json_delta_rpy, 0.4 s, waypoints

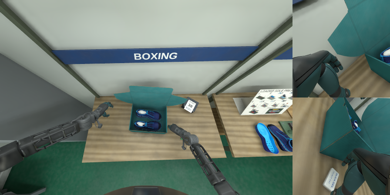R 325 -249 51, 25 -17 -95, 56 83 0, 52, tips 15 1 124, 15 92 126, 6 44 74, -10 40 66. L 441 290 224, 13 -15 -98, -95 27 -17, 57, tips 15 -11 124, 21 -82 126, 4 -83 125, -13 -82 122. Base. Head 0 66. Camera 220 0 977, 41 0 -91, 0 -100 0

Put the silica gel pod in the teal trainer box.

{"right": {"position": {"x": 4.7, "y": -3.0, "z": -44.4}, "rotation": {"roll": 0.0, "pitch": -0.1, "yaw": 0.0}, "thumb": {"thumb_x": 0.1, "thumb_y": -0.2, "thumb_z": 0.0}, "index": {"index_x": 0.2, "index_y": 0.0, "index_z": -0.6}, "middle": {"middle_x": 0.0, "middle_y": 0.0, "middle_z": -0.7}, "ring": {"ring_x": 0.0, "ring_y": -0.1, "ring_z": -0.7}}, "left": {"position": {"x": -0.1, "y": -0.3, "z": 0.2}, "thumb": {"thumb_x": -0.1, "thumb_y": -0.1, "thumb_z": 0.0}, "index": {"index_x": 0.2, "index_y": 0.0, "index_z": 0.0}, "middle": {"middle_x": -0.4, "middle_y": -0.5, "middle_z": 0.0}}, "base": {"forward": -0.1, "left": 0.0, "turn_left": 0.0}}
